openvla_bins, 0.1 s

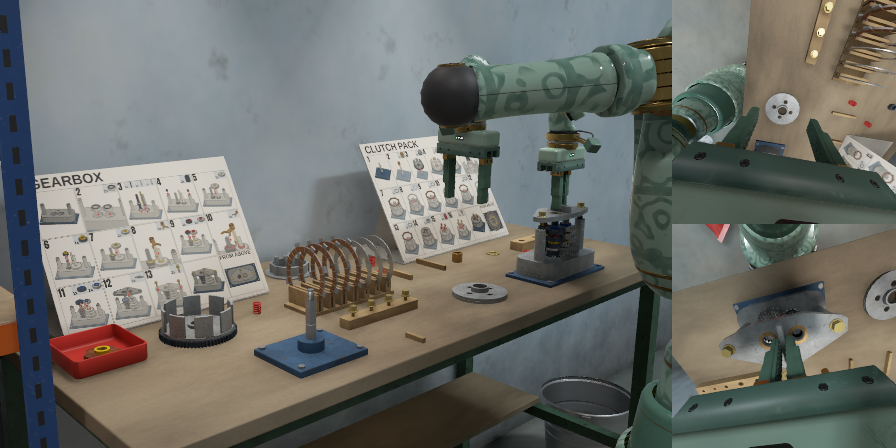R 483 -45 1613, 0 98 20, -75 13 -64, 8. L 242 -56 1390, 0 98 22, -66 -17 73, 67. Base. Camera 466, 0 -98 -22

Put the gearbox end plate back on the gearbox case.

128 130 129 128 128 128 0 128 128 128 128 128 128 156 128 128 128
